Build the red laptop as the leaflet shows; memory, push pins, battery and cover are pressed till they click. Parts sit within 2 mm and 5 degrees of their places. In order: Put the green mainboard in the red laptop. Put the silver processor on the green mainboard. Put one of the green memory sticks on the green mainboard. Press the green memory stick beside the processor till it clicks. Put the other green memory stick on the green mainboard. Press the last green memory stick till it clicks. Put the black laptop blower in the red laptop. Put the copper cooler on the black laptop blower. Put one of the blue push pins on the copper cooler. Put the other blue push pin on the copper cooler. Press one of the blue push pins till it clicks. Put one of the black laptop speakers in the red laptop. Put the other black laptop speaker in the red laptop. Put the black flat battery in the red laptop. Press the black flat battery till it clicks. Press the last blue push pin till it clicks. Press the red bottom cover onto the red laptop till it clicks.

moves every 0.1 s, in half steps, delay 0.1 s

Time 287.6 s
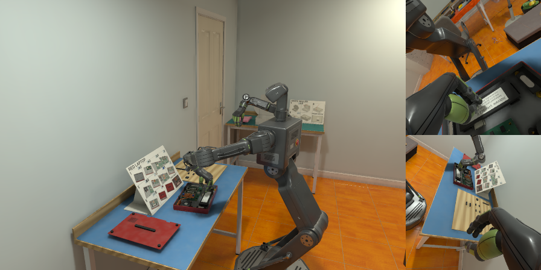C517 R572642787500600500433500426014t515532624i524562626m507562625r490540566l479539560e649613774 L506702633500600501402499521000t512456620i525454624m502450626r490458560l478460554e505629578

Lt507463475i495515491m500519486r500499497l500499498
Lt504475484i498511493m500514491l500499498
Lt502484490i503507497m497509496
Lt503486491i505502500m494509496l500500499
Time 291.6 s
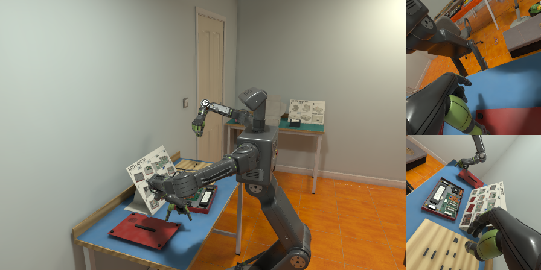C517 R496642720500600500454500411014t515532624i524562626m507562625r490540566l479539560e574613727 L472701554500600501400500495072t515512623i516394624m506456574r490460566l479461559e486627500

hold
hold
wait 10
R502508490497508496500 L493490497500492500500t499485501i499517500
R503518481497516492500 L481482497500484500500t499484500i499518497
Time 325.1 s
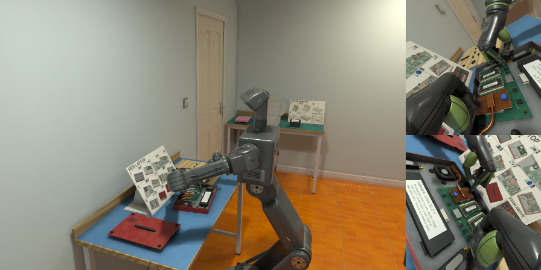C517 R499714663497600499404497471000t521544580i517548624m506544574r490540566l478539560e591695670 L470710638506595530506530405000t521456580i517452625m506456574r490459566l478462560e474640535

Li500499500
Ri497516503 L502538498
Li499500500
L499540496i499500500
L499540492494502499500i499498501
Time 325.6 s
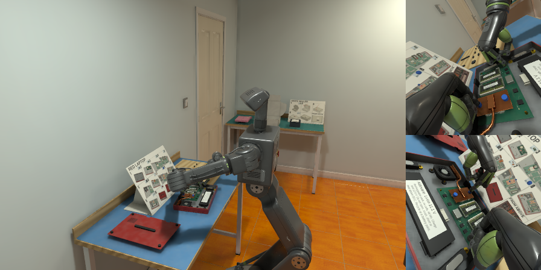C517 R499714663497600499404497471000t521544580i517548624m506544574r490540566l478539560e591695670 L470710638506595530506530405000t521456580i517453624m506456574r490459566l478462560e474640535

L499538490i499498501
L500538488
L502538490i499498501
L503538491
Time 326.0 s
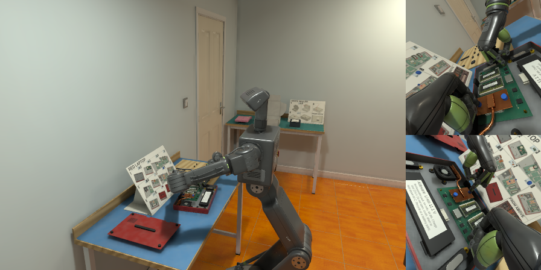C517 R499714663497600499404497471000t521544580i517548625m506544574r490540566l478539560e591695670 L470710638506595530505530405000t521456580i517451625m506456574r490459566l478462560e475641534

L505538495
L506538497
L506538499
L504538501
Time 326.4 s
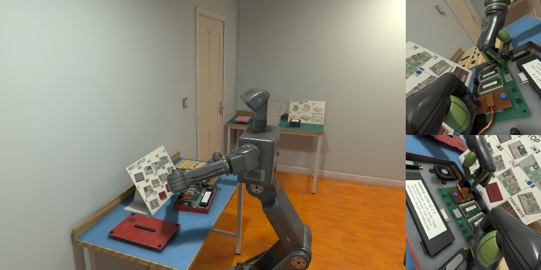C517 R499714663497600499404497471000t521544580i517548624m506544574r490540566l478539560e591695670 L470710638505595531506530405000t521456580i517451625m506456574r490459566l478462560e474640534

L504538497
L501536496
L501528496i499497501e498498510
L500516500i499497501e496488511
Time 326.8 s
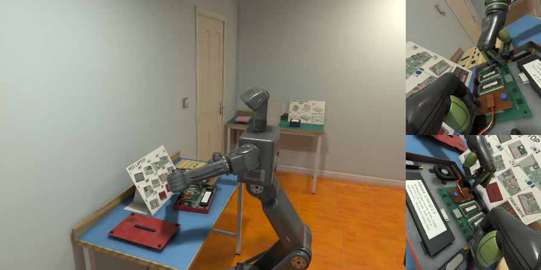C517 R499714663497600499404497471000t521544580i517548624m506544574r490540566l478539560e591695670 L470710638506595530506530405000t521456580i517452624m506456574r490459566l478462560e474640535

L500508502
L499502504i500499500
Ri497516503 L499500506
hold
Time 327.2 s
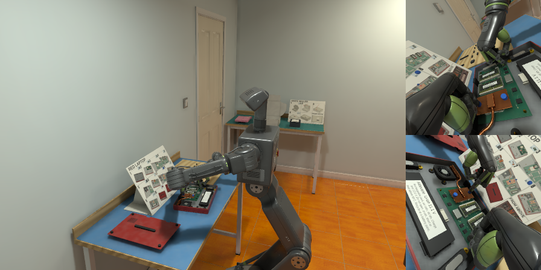C517 R499714663497600499404497471000t521544580i517547624m506544574r490540566l478539560e591695670 L470710638506596528505528404000t521456580i517451625m506456574r490459566l478462560e474638536

hold
Li499500500
R507530503 L498498502
R504520501 L498486502i500501500
R502508502 L498472500
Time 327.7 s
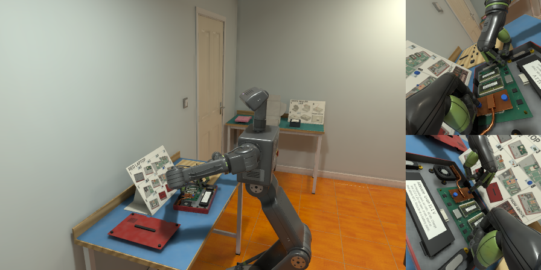C517 R499714663497600499404497471000t521544580i517547624m506544574r490540566l478539560e591695670 L470710638506596528505527404000t521456580i517451625m506456574r490459566l478462560e473637536

R500492500e491498509 L498462500i500501500
R498476498 L500462500
R500462498i499503500 L502474500
R504460497i501493498
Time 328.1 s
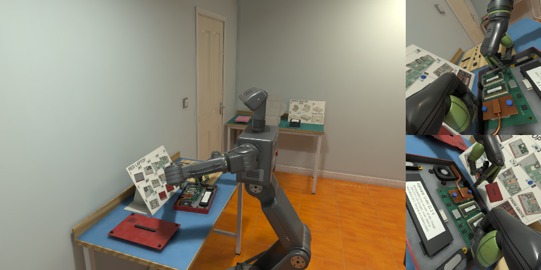C517 R498711663500600499404500471000t521544580i516558627m506544574r490540566l478539560e588695672 L469703639507596528505527404000t521456580i517452625m506456574r490459566l478462560e472631535

R504474497i501491498
hold
Ri500499500
R502498500
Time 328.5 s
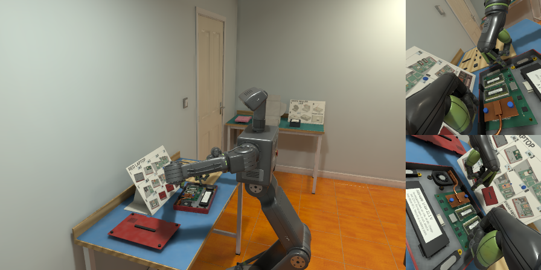C517 R499706663500600500404500471000t521544580i517549625m506544574r490540566l478539560e586695672 L470702638507596528505527404000t521456580i517452625m506456574r490459566l478462560e472631535

L502498500
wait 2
L504498497
R502500502
hold
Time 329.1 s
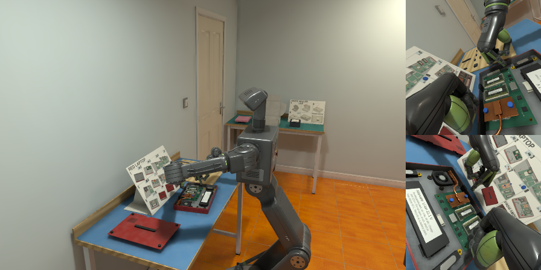C517 R499706663500600500404500471000t521544580i517547624m506544574r490540566l478539560e586695672 L470702638506596528505527404000t521456580i517452625m506456574r490459566l478462560e472631535

L504498499
hold
Lt500500502i499497501
Lt499502517i498483504
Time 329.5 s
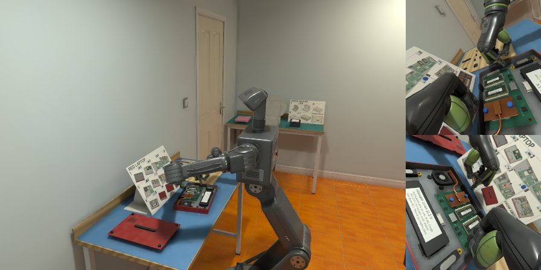C517 R499706663500600500404500471000t521544580i517547624m506544574r490540566l478539560e586695673 L470702638506596528505527404000t521456581i517452625m506456574r490459566l478462560e472631535

Lt497519538i497462504
L502498500t495542541i498451499
Lt496552526i500459496l501499500
Li501476495
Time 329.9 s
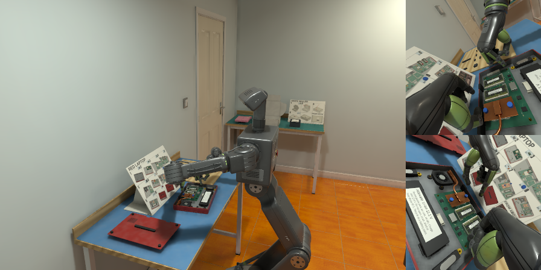C517 R499706663500600500404500471000t521544580i517547624m506544574r490540566l478539560e586695673 L470702638507596528505527404047t516492625i514404626m506456574r490459566l478461560e472631535

Lt499520498
hold
hold
hold
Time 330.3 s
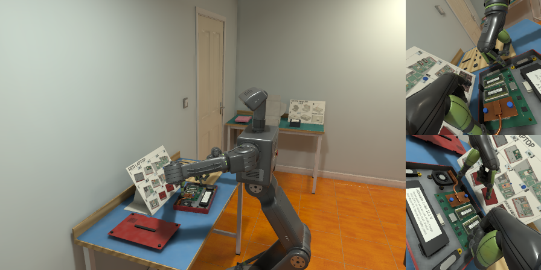C517 R499706663500600500404500471000t521544580i517547624m506544574r490540566l478539560e586695673 L470702638507596528505527404071t515511623i515395624m506456574r490459566l479461560e472631535

Lt500501500
R500494502 L501496496t500490501i500510502
R500478514496500499500 L493486483498502500500t500484500i500518498
R501458530491500497500 L484474464496506501500t500486501i500516497
R501444546485500494500 L475468441494510501500i500513489
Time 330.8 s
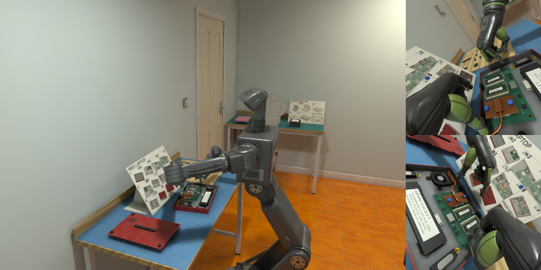C517 R499703666501600497404500471000t521544580i517547624m506544574r490540566l478539560e585694673 L468700636507596527504526404054t515502624i515409624m506456574r490459566l479461560e473631533

R500436557481500493500 L466470424492512503500i501512484e517502437
R500440567479498493500 L461476413492512503500t500500497i501511487e519500438
R501450577477498493500 L458480409492514501500t500496494i501510493e520500444
R500462583473500492500 L458486407492514501500t501490487i501509499e521504450
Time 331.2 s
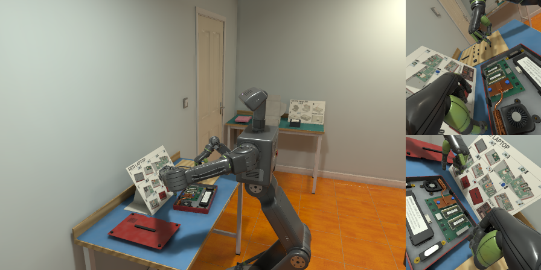C517 R499690680506598481405500470000t521544580i517547624m506544574r490540566l478539560e575689685 L459695616507598520495520402039t515495623i516425608m506456574r490459566l479461560e477631517

R500472583474500492500 L458490407492514503500t501489484i501505500e520502457
R502478568479500493500e487466550 L455494406492514503500t500490487i500504500e519496463
R503482550485500496500e501468548 L455494406492514503500t500491493i500502500
R502490526491500497500e502480530 L456498408491514505500t501491498
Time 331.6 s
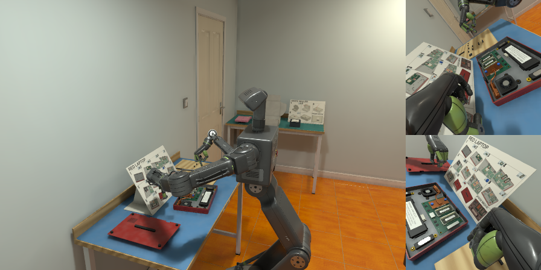C517 R499685693511594466405500470000t521544580i517547624m506544574r490540566l478539560e572683692 L451694599507599515486515402024t516483608i517431608m506456574r490459566l479461560e481631510

L457502405491512505500t500498499i501504499l500500499
L455504406492512503500t501490497i503513494m500500498r500500498l500500498
L457508405492514503500t500497500i500499500m501500500r500501500l500501500
L458514407493514505500i499496501l500500501
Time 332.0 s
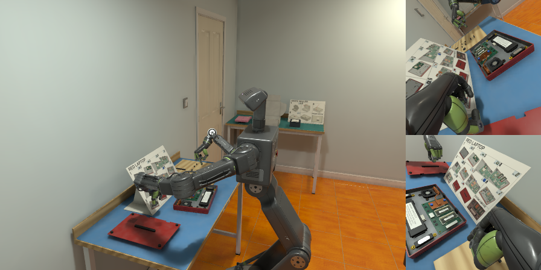C517 R499685695512593464405500470000t521544580i517547624m506544574r490540566l478539560e572681696 L441694578505600508476509403011t517474605i519439605m506456573r490459565l478461559e483631505

L458518411491514505500m500500501r500500501e499498504
L461522419493512505500e494502511
L465524428493510505500e492506515
L475528443494508503500
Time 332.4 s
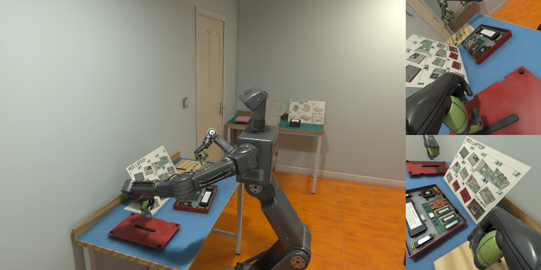C517 R499685695512593464405500470000t521544580i517547624m506544574r490540566l478539560e572681696 L431700557501600502466502406015t517474607i517432607m506456574r490460566l478461560e483632505

L484524462496506503500
L493514481
hold
hold
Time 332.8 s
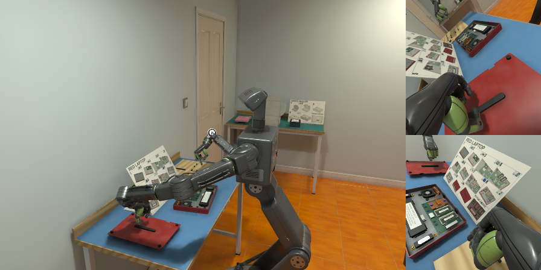C517 R499685695512593464405500470000t521544580i517547624m506544574r490540566l478539560e572681696 L429703552500600501463501407015t517474607i517432607m506456574r490460566l478461560e482634507

hold
R502498502 L502498500
L502502500
L504522499
L504540497
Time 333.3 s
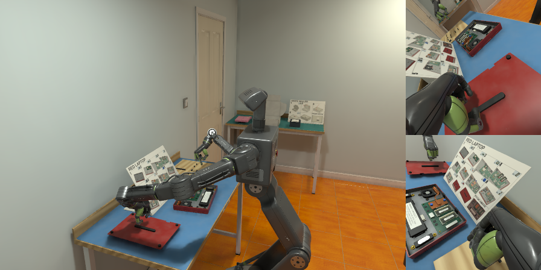C517 R499685695512593464405500470000t521544580i517547624m506544574r490540566l478539560e572681696 L429704552500600500463500407015t517474607i517432607m506456574r490460566l478461560e482635508

L502546498
L500538500500498500500
L502532502
L504526499
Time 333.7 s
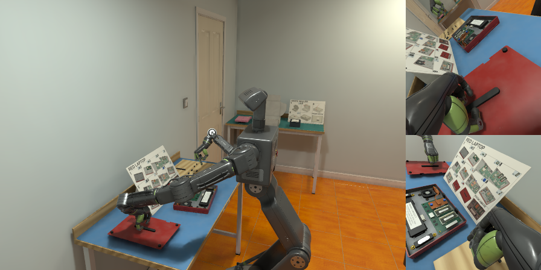C517 R499685695512593464405500470000t521544580i517547624m506544574r490540566l478539560e572681696 L428714552501600500464500407015t517474607i517432607m506456574r490460566l478461560e482639511

L504514499
hold
hold
Lt501500500
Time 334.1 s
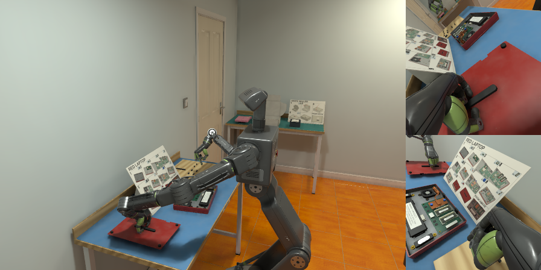C517 R499685695512593464405500470000t521544580i517547624m506544574r490540566l478539560e572681696 L429716552500600500464500407014t517474606i517432607m506456574r490460566l478461560e482640512

Lt501495500i500504500
hold
Li500504500
Li500504500
Li500500501
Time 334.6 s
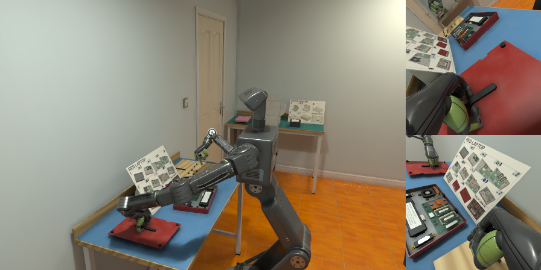C517 R499685695512593464405500470000t521544580i517547624m506544574r490540566l478539560e572681696 L429716551500600500464500407009t518470606i518436607m506456574r490460566l478461560e482640512

Lt500498500
Lt500498500
Lt500497500i500499500
Lt500497500
Lt500497500
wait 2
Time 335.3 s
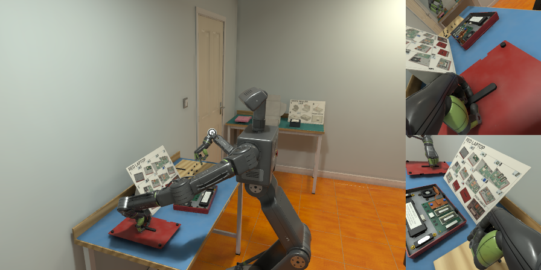C517 R499685695512593464405500470000t521544580i517547624m506544574r490540566l478539560e572681696 L429716552500600500464500407004t518465606i518436607m506456574r490460566l478461560e482640512

Lt500502500i500501500l501500499
Lt500499498i500504498m500500498r500500498l501500498
Lt501495497i501508497m500500497r500500497l501500497
Lt501493497i501508497m500500497
Li501507498m500500497r500500497l501500497
Lt501493497m500500497r500500497
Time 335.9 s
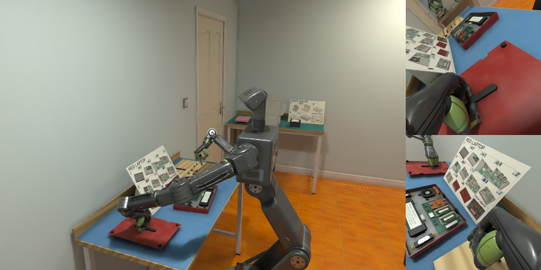C517 R499685695512593464405500470000t521544580i517547624m506544574r490540566l478539560e572681696 L429716552500600500464500407002t518464605i518438606m506456571r490460563l479461557e482641512

L502498500m500500497l500500498
Li502507497m500500497r500500497l500500498
Lt501493497m500500497l500500498
hold
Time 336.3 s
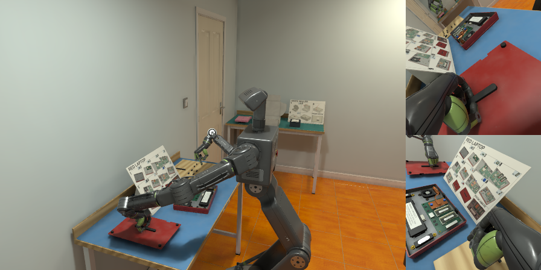C517 R499685695512593464405500470000t521544580i517547624m506544574r490540566l478539560e572681696 L429716551500600500464500407001t518464605i519438607m506456567r490460560l479461554e482640512

Li500508497m500500497r500499498l500499498
hold
hold
Lt501492496m500499498r499499498l500499499
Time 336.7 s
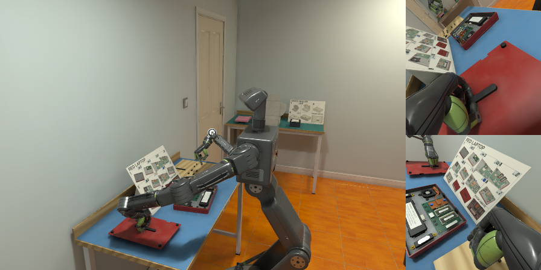C517 R499685695512593464405500470000t521544580i517547624m506544574r490540566l478539560e572681696 L429716551500600500464500407002t518464605i518439607m506456563r490459557l478459552e482640512

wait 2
L502490500r500498499l500499499
L502480500
L502466500
L502456500e498472488
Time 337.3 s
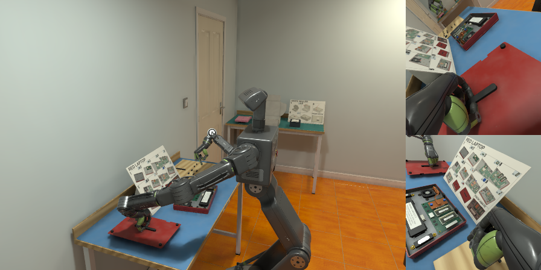C517 R498685695512593464405500470000t521544580i517547624m506544574r490540566l478539560e572681696 L429714551500600500464500407002t518464606i518439607m506455562r490457556l478458551e482639510

L502440502
L505430503500498500500
L507420507500496500500
L510412511498494500500
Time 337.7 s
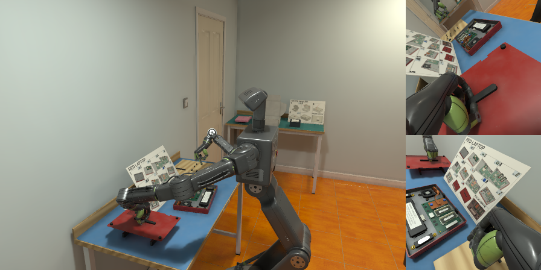C517 R499685695512593464405500470000t521544580i517547624m506544574r490540566l478539560e572681696 L429702552500600500465500406002t518464606i518439608m506455562r490457556l478458551e483631505

L512406512500492500500
L512406514500490500500
L515408516500490500500e511464480
L517410520500488500500i502509496e509462482
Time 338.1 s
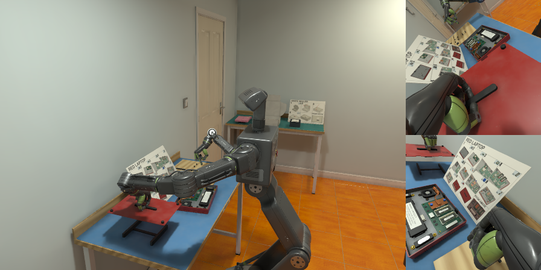C517 R499685695512593464405500470000t521544580i517547624m506544574r490540566l478539560e572681696 L431683555500600500471500404002t518464606i518439608m506455562r490457556l478458551e486624499

L520412523500486500500e510466484
L522412525500486500500e510472488
L523412529500484500500e509470491
L525416531500480500500
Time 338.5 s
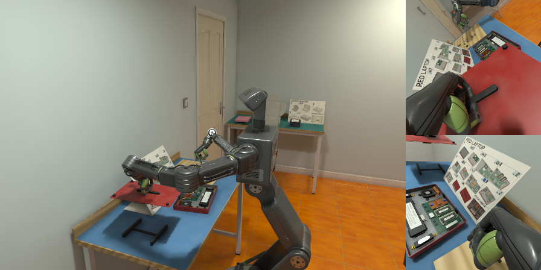C517 R499685695512593464405500470000t521544580i517547624m506544574r490540566l478539560e572681696 L434667559500600500479500402002t518464606i519439608m506455562r490457556l478458551e488619496

L530418536500478500500
L532420540500478500500
L535426543500476498500
L537430547498472498500
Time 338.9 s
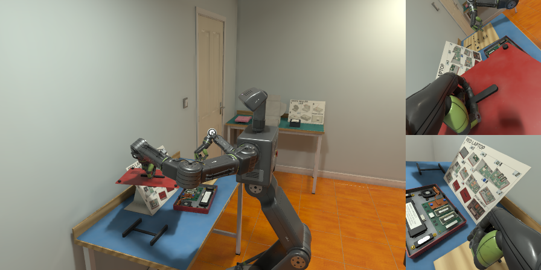C517 R499685695512593464405500470000t521544580i517547624m506544574r490540566l478539560e572681696 L441648568500600500497500400002t518464606i519439608m506455562r490457556l478458551e490612494

L540436551500470500500
L543442554500468500500
L543452554500468500500e498466510
L543462554500468500500
